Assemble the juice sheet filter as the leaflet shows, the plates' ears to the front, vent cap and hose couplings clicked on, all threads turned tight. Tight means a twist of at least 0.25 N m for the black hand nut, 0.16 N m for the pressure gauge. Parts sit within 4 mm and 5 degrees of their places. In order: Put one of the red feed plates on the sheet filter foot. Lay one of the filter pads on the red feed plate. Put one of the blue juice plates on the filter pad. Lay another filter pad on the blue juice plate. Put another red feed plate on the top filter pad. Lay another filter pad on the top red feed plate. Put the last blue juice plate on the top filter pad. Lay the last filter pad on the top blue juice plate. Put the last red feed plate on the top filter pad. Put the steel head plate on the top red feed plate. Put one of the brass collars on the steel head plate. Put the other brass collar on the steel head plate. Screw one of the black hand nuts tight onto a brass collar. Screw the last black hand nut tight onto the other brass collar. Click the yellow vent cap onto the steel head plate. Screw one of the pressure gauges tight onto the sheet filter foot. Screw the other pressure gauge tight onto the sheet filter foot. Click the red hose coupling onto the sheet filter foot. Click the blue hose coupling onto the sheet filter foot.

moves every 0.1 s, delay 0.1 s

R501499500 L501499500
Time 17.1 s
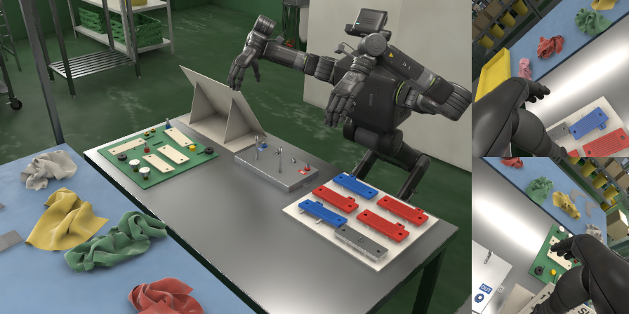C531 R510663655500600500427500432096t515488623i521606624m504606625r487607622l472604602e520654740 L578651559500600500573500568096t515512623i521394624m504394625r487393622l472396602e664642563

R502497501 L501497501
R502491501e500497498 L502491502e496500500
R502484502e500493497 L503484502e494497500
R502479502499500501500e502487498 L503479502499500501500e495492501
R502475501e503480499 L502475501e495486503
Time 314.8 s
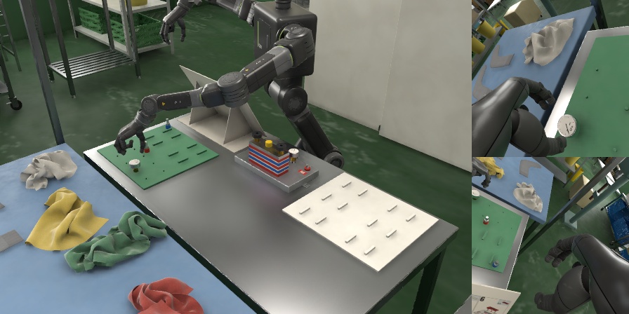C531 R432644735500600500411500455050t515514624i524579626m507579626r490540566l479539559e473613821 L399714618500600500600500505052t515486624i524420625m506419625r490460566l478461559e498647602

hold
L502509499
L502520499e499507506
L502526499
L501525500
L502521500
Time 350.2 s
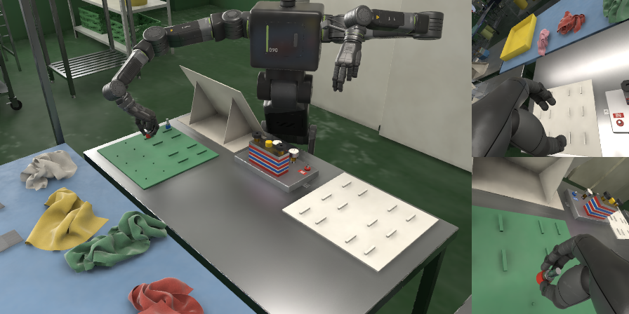C531 R412711652500600500600500503013t514532623i525560625m506560625r490543556l478542550e416635712 L587644603500600500540500592049t515485624i524421625m506421625r490460566l478461559e671610651

R550475486500504500500t504521492i497487495
R551477486500504499500e498489506
R552478486500504499500e499491503
R553480487500504499500
R553482487500504499500
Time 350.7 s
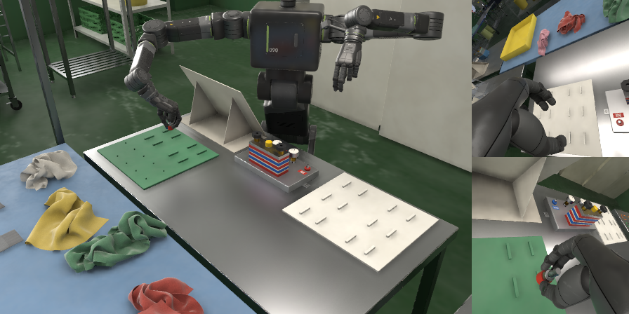C531 R438700645500600500600500496013t515532623i525560625m506560625r490543556l478542550e415631715 L587644603500600500540500592049t515485624i524421625m506421625r490460566l478461559e671610651

R553484488500504500500 L501500501
R554484488500504500500
R554486489499504499500
R555487489499504499500e503496481
R556488490500504499500
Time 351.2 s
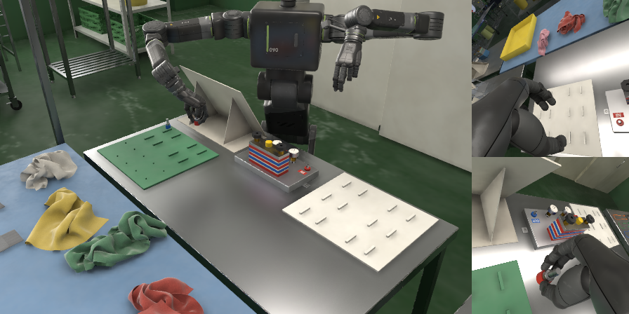C531 R466693639500600500599500489013t515532623i525560625m506560625r490543556l478542550e416630709 L587644603500600500540500592049t515485624i524421625m506421625r490460566l478461559e671610651

R555489491500504500500
R556490491500504500500
R556491491499504499500
R556492492499504499500e512497466
R556493493500504499500
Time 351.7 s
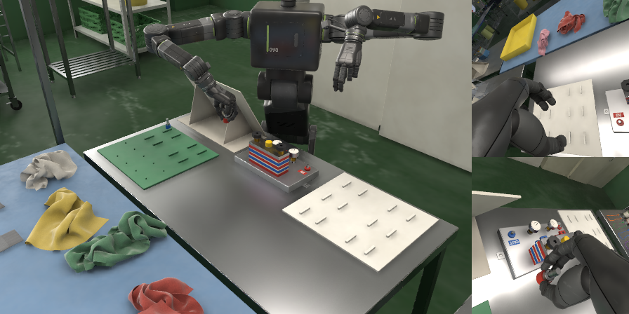C531 R497688634500600500598500481013t515532623i525560625m506560625r490543556l478542550e421630694 L587644603500600500540500592049t515485624i524421625m506421625r490460566l478461559e671610651

R556493493500504500500
R556494493500504500500t505521493i496486495m500490496
R556495493499504499500e526495459
R556497492499504499500
R555498491500505500500
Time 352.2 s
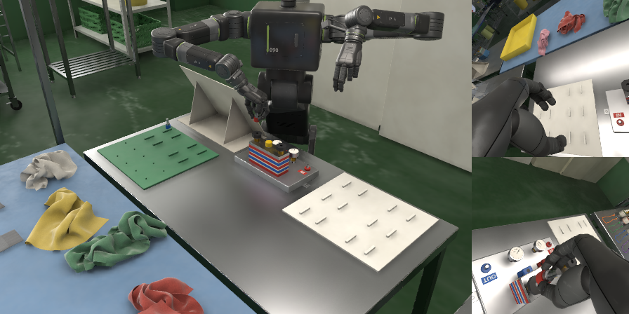C531 R526686629500600500597500475013t517532624i523561625m506559625r490543556l478542550e433628672 L587644603500600500540500592049t515485624i524421625m506421625r490460566l478461559e671610651

R555500489500505500500
R554502488500504499500t502522491m500492496e541499463
R553506485499504499500
R549510482499504500500
R543519477
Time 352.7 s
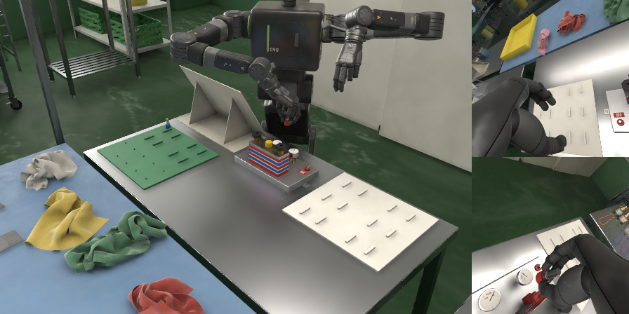C531 R551689622500600501595501468013t516532623i523561626m506560625r490543556l478542550e455628653 L588644603500600500540500592049t515485624i524421625m506421625r490460566l478461559e671610651

R535527472t501521492i498485494
R526535470e537522486
R519540472
R511544480
R505543489
